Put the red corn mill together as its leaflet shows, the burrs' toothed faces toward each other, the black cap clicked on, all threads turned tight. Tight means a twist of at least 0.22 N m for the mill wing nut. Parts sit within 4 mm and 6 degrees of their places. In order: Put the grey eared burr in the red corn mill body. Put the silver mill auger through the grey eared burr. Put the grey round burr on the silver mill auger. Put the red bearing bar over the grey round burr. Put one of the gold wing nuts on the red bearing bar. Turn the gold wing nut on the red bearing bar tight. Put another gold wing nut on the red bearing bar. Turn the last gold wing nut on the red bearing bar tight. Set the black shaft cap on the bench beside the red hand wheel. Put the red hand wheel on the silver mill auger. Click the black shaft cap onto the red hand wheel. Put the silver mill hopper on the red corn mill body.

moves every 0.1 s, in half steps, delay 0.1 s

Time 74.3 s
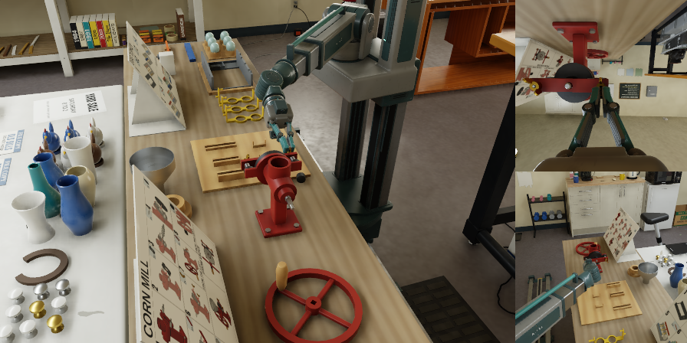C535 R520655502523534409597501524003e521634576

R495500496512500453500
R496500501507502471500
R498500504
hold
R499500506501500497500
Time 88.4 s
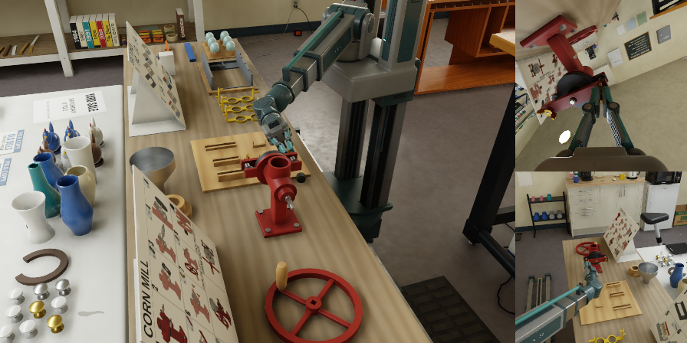C535 R520658501524500403589460522004e519653577

hold
hold
R500500500499500496532
hold
hold
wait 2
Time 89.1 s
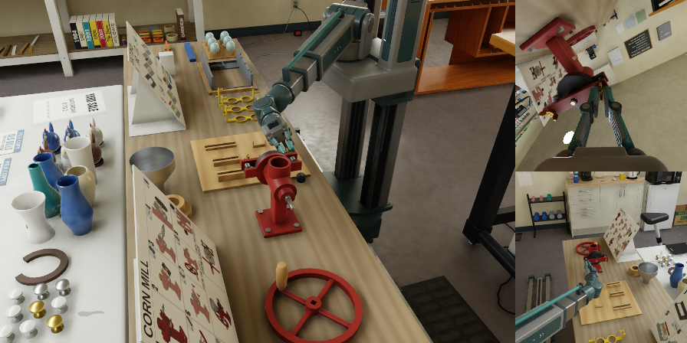C535 R520658501524500403587456522014e519653577

hold
hold
hold
R498500511
R494500530499500503500
R492502549498492511500
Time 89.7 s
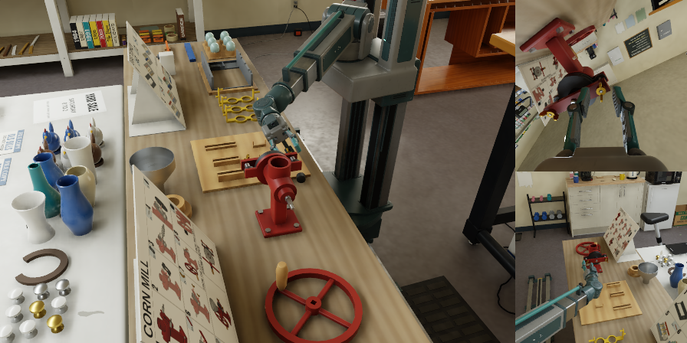C535 R520658502524500403587456522038e519653577

R491504559493480526500
R497508553489466541500
R503512541486454555500
R510514527484446563500
R513516516482444567500
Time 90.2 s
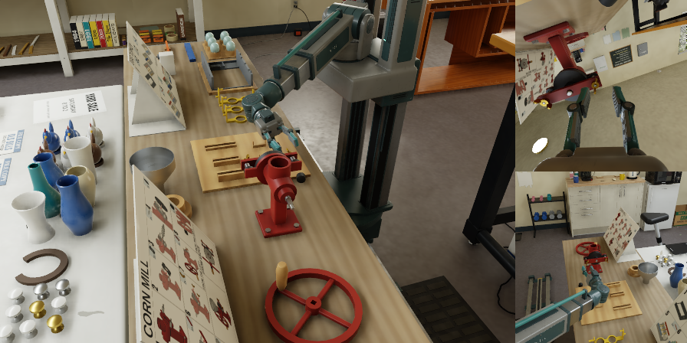C535 R519660512542502409589479540038e512653583

R516518509482442567500
R514518507482442567500
R515516504482442567500
R515518504482442567500
R514518503481442565500
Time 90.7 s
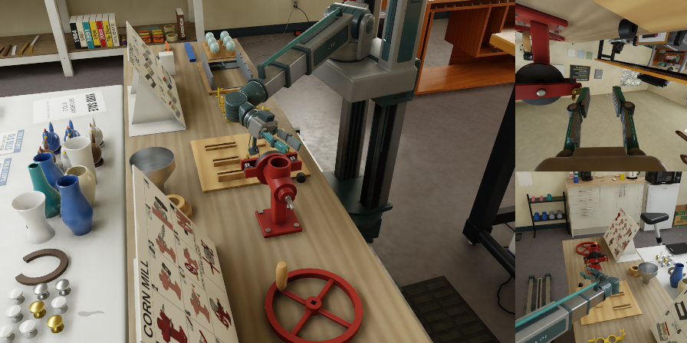C535 R522663514570519431565524572038e499649574

R514518503481442565500
R514518503481444565500
R516518502483444564500
R513518501483444564500
R513518501483442564500
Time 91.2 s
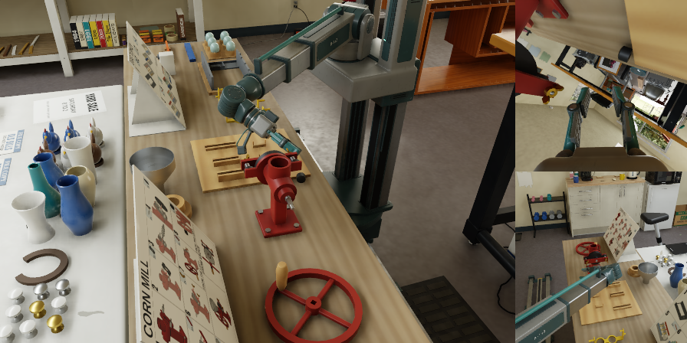C535 R525667515577547457514554583038e496639561

R513518501481442565500
R513518501481442565500
R510518501481442565500
R509518499483442564500
R509518499483442564500
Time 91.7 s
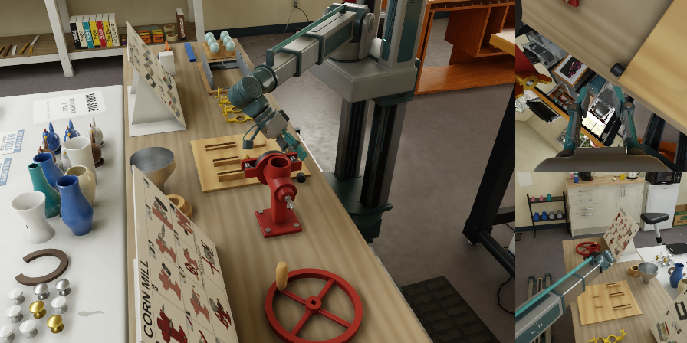C535 R528670515564573476460558571038e505628550

R511518498483440564500
R511518498483440564500
R509518496483440564500
R509518496484442563500
R508518494483444562500
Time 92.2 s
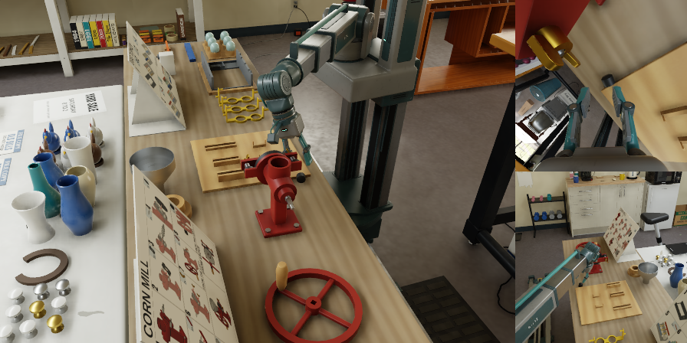C535 R530675514529595487411532534038e522622545

R507514496486450555500
R505510497488460544500
R503506498493474529500
R503504498496486515500
hold
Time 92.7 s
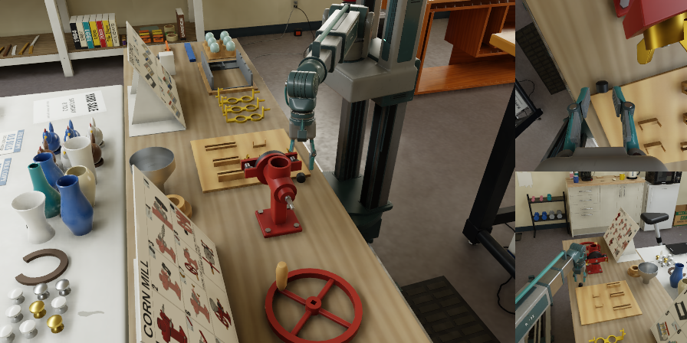C535 R531677514501599483400502503038e538622547

hold
R500500500
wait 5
R501514497501500502497
R499526496
R500540493
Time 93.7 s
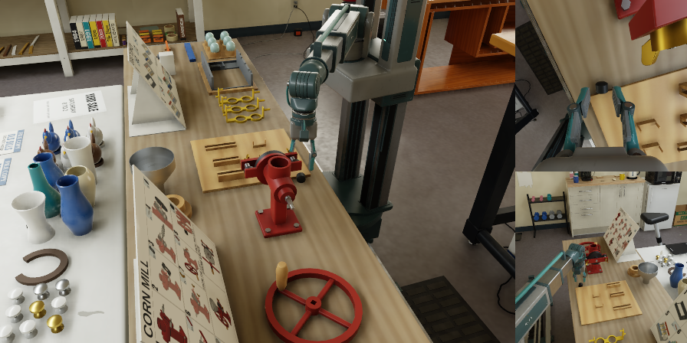C535 R531678514500598483400501502038e539622547

R499542491
R499542491498498501500
R500538493
R499526496
hold
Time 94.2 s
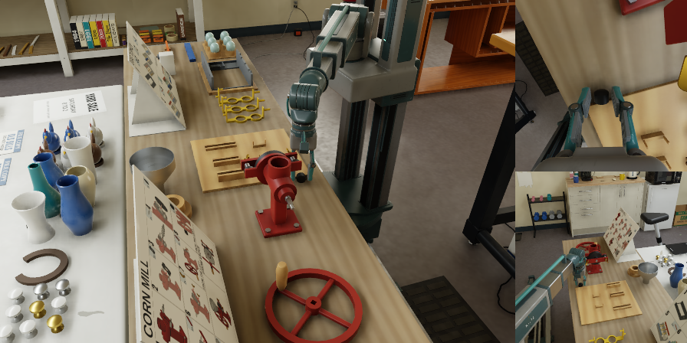C535 R531686512500598483400500501035e539629546

hold
hold
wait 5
R500500500500500500465
hold
hold
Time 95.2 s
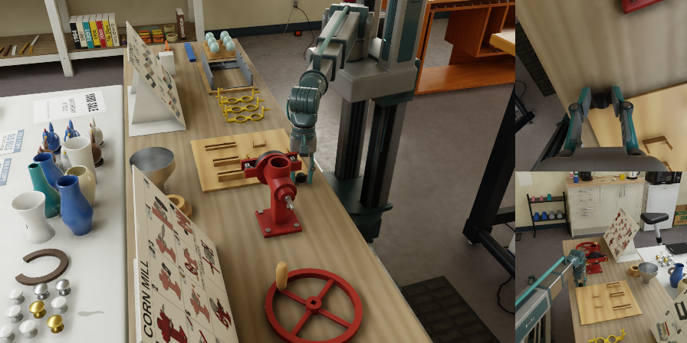C535 R531687512499598482400500501034e539631545

hold
hold
hold
R500486500
R498464501
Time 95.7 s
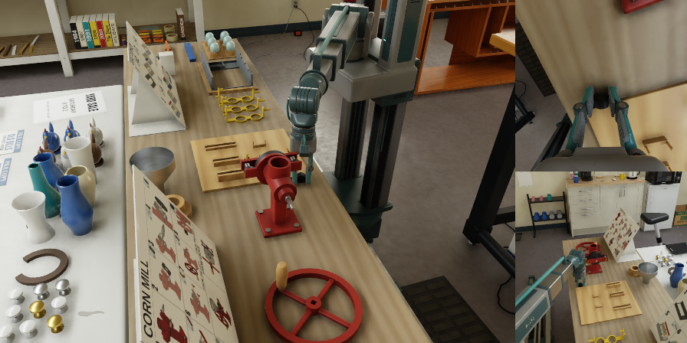C535 R531687512499598482400500501024e539631545

R488442515
R471426539500498500500
R450426566500496500500
R433436590500492500500
R421450605500492500500
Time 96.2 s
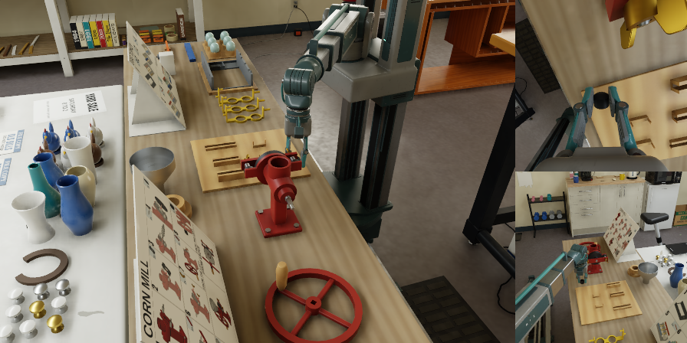C535 R526675518500598482400500500024e536621550

R415462614500492500500
R414470617503492501500
R413472618501492502500
R414474617501490502500
R413476618501492502500
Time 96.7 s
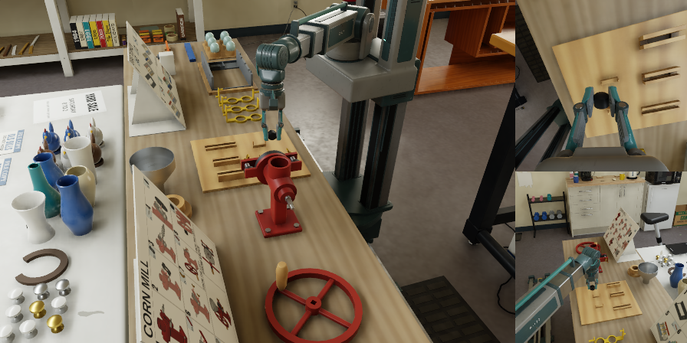C535 R509667542501598482400500494024e522614571

R413476618503492501500
R412476616501492502500
R412476616500492500500
R412478616500490500500
R413476618
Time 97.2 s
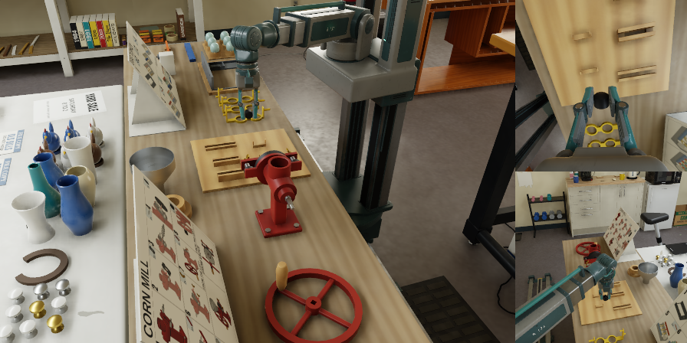C535 R491662566502598482401500488024e508610592

R413476618503492501500
R413474618503492501500
R412474616501490502500
R412472616501490502500
R413468615501492502500
